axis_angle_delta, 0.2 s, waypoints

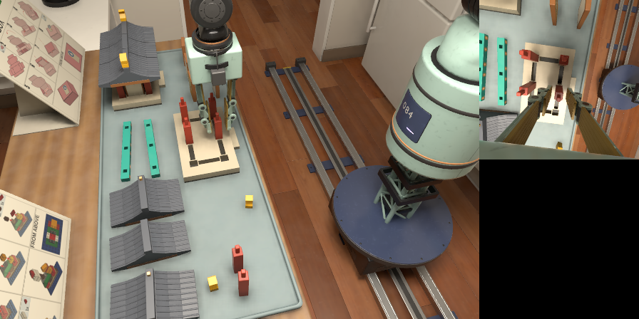R 713 -56 90, 0 0 -100, -100 1 0, 40. Camera 820 652 771, -15 -63 -76, -97 23 0

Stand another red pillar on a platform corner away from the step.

position: 0.1 1.2 0.1
